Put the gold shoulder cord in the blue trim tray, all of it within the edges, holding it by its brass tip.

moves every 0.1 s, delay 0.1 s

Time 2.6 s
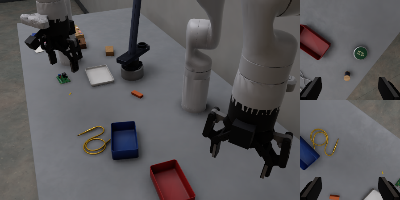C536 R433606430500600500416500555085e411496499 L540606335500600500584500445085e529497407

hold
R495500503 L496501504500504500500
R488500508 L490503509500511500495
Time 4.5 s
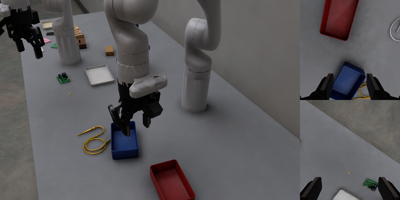C536 R400606452500600500416500555085e399488521 L487625384501600500414501449054e525490426

L468514530500535501500e491504491
L469514530500535500497
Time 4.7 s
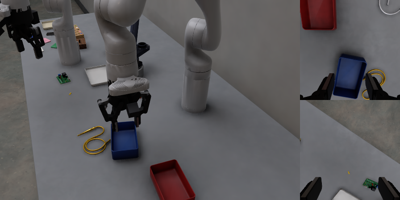C536 R400606452500600500416500555085e399488521 L478629392500600500402500481051e521491424

L468515529500535500500
L468516529500535501497
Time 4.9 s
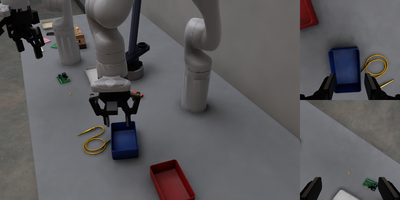C536 R400606452500600500416500555085e399488521 L471633399501600500400501509048e517493422

L468516530500535501500
L468515530500535500497
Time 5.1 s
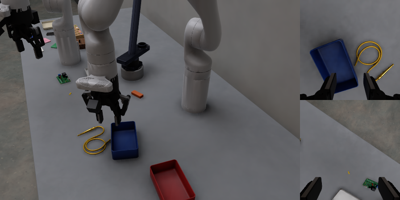C536 R400606452500600500416500555085e399488521 L466636404500600500404500529045e514494421

L468515529500534500500
L469515529500533501500
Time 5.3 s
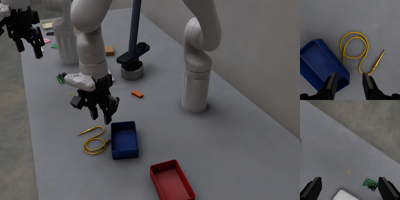C536 R400606452500600500416500555085e399488521 L459639411501600500416501554041e508496419

L474513525500528501500
L480509518500521500500
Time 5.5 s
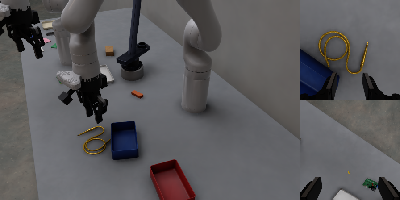C536 R400606452500600500416500555085e399488521 L452642418500600500432500574041e502499417

L489505510500512500500
L496502504
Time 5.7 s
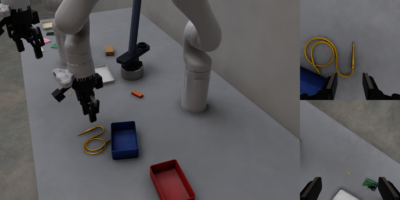C536 R400606452500600500416500555085e399488521 L448644421501600500444501583041e496502416

L500501500500501501500
L501500499
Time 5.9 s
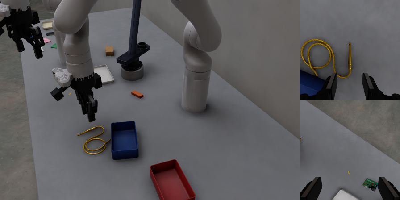C536 R400606452500600500416500555085e399488521 L448644421500600500445500583041e496502416

hold
hold
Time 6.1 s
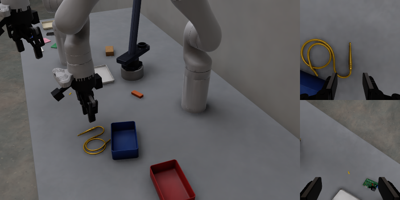C536 R400606452500600500416500555085e399488521 L448644421500600500445500584041e496502416

hold
L497509498500499500487
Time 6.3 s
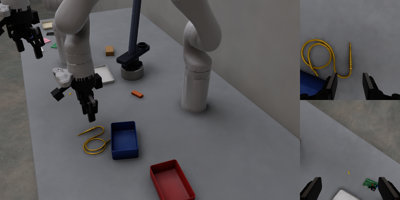C536 R400606452500600500416500555085e399488521 L448644421500600500445500583041e496502416

L494519497500499500479
L495525497
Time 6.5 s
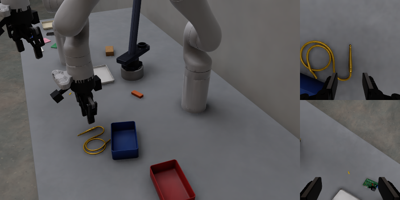C536 R400606452500600500416500555085e399488521 L447647421500600500444500583035e495503416

L495525498500499500500
L498522499
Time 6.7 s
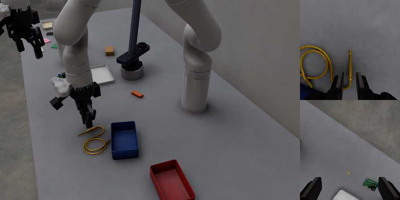C536 R400606452500600500416500555085e399488521 L446653420500600500444500583020e490506414

L499515500
L500507500
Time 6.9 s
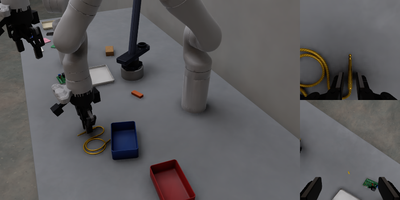C536 R400606452500600500416500555085e399488521 L446657420500600500443500582020e486510413

hold
hold
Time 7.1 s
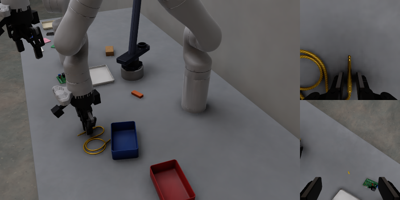C536 R400606452500600500416500555085e399488521 L446658420500600500444500583020e485510413

L500500500
L500500500500500500490e501501497
L500500500500500500490
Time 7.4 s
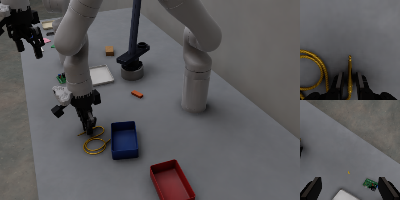C536 R400606452500600500416500555085e399488521 L446658420500600500443500582020e485510413

L500500500500500500480
hold
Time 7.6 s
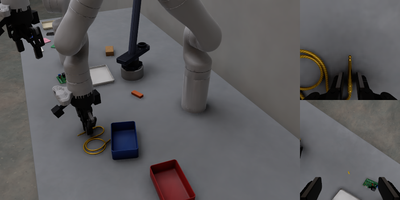C536 R400606452500600500416500555085e399488521 L446658420500600500444500583020e485511412

hold
hold
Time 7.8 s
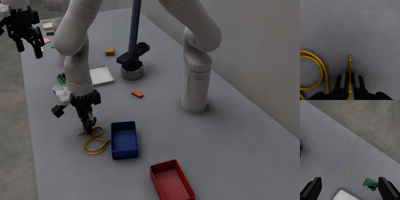C536 R400606452500600500416500555085e399488521 L446658420500600500444500583009e485511412

hold
hold
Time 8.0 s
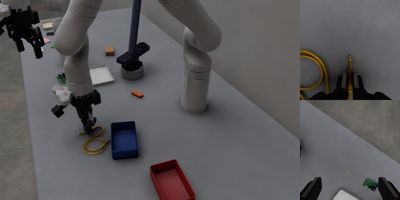C536 R400606452500600500416500555085e399488521 L446658420500600500444500583007e485511412

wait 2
L500490500
L500479499
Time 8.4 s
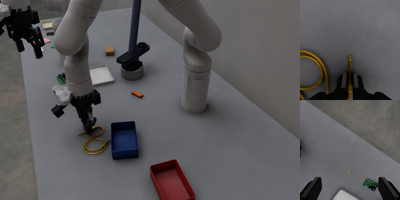C536 R400606452500600500416500555085e399488521 L446658420500600500444500583007e485511412

L500468496500498500500
L502461493500496500500
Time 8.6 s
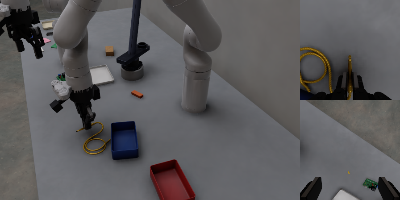C536 R400606452500600500416500555085e399488521 L446652420500600500443500582007e489508413

L503454489500493500500
L505451487501490499500
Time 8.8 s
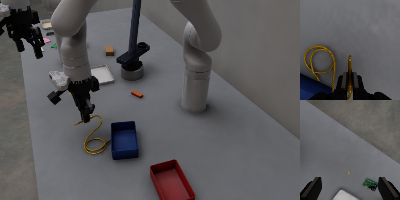C536 R400606452500600500416500555085e399488521 L446642418499600499440500580007e495503415

L505449485501489499500
L504450485501489499500
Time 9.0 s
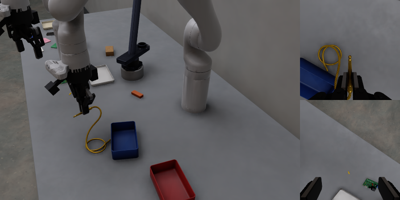C536 R400606452500600500416500555085e399488521 L447631414499600499434500575007e503499418

L504451485501489499500
L505450485501490500500e524490511
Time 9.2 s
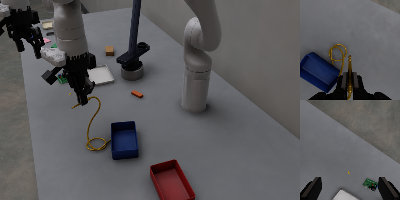C536 R400606452500600500416500555085e399488521 L448620411500600500428500569007e510495421

L505449484500490500500
L506450484500489499500
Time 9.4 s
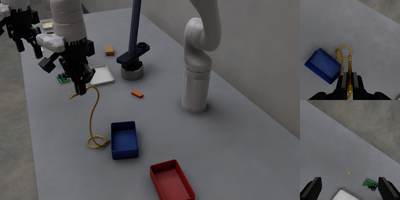C536 R400606452500600500416500555085e399488521 L449609408499600500422499563007e516492424

L511450486501489499500
L517450486501489499500
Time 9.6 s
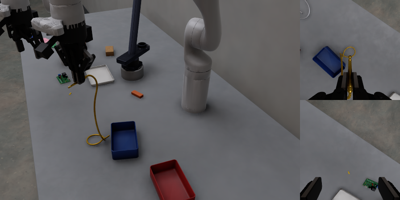C536 R400606452500600500416500555085e399488521 L452595404499600500416500555007e523490429

L520449488500489499500
L523450490500489499500
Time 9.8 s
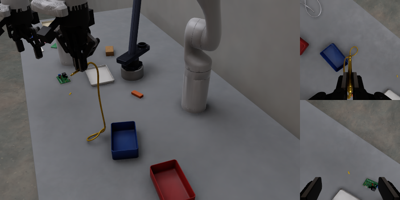C536 R400606452500600500416500555085e399488521 L455586402499600500413500549007e525489431

L524450491501489499500
L524451491501489499500
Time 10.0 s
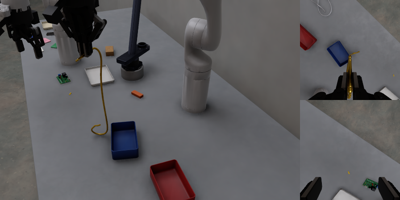C536 R400606452500600500416500555085e399488521 L460575400499600499409500542007e529487436

L525453491500489499500
L524457492501490500500
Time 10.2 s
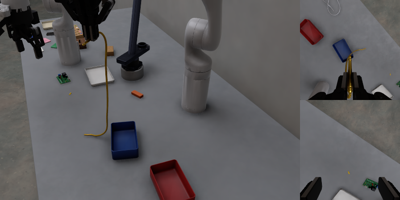C536 R400606452500600500416500555085e399488521 L466564398499600499406500534007e532486439

L524465491501491499500
L524474491501492499500
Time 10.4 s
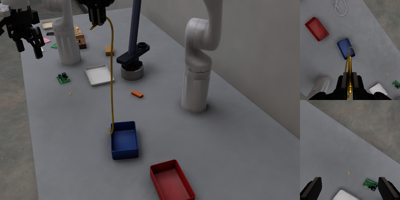C536 R400606452500600500416500555085e399488521 L471555396499600500404499527007e534486442

L522486492500493499500
L517496494500496499500
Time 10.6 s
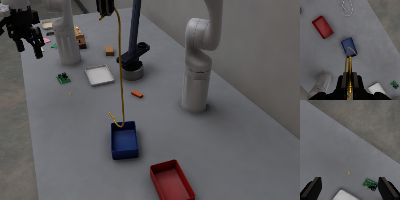C536 R400606452500600500416500555085e399488521 L476550394499600500402499521007e535486443

L510501496500498499500
hold
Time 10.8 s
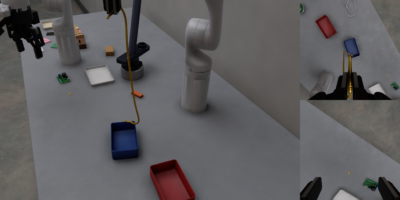C536 R400606452500600500416500555085e399488521 L479550393500600500402500519007e536486445

hold
hold
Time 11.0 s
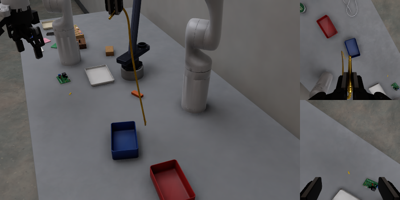C536 R400606452500600500416500555085e399488521 L480549393500600500402500519007e536486445

hold
hold
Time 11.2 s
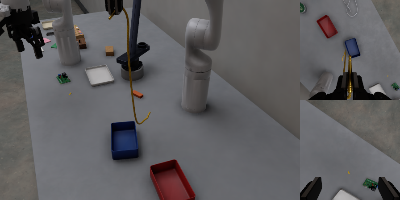C536 R400606452500600500416500555085e399488521 L480550393500600500402500519007e536486445

hold
hold
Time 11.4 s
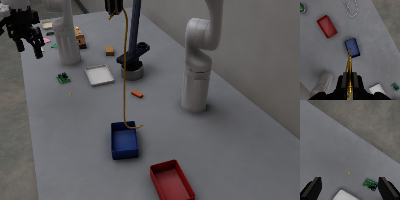C536 R400606452500600500416500555085e399488521 L480550393500600500402500519007e536486445

hold
hold
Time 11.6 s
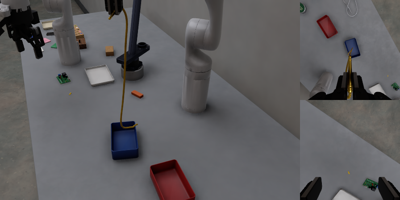C536 R400606452500600500416500555085e399488521 L480550393500600500402500519007e536486445

hold
hold
